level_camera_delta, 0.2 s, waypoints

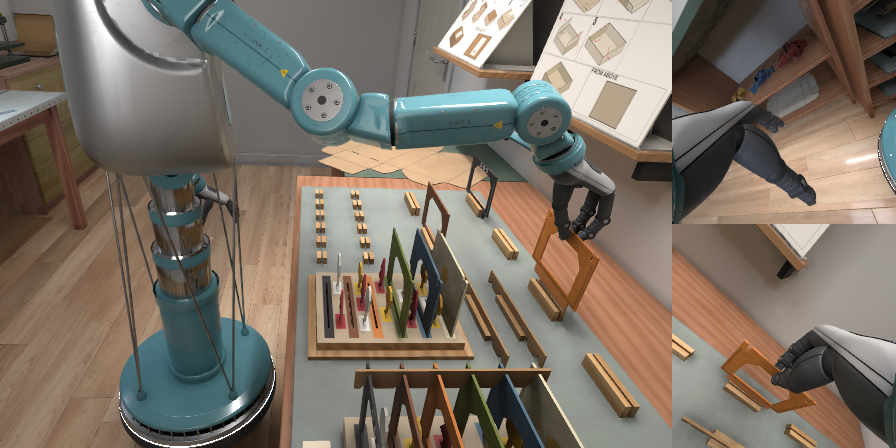R 387 320 584, 6 100 1, 100 -6 6, 0, tips 15 40 124, 21 55 125, 4 55 126. L -363 736 1291, -1 100 0, -92 -1 -40, 96, tips 15 12 123, 21 -106 124, 4 -106 125. Base. Camera 1317, 3 49 87, 100 -5 0

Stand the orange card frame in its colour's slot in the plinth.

R501475499500500500501t501504498i500498499m500499499 L500500500500500499500 B500499500
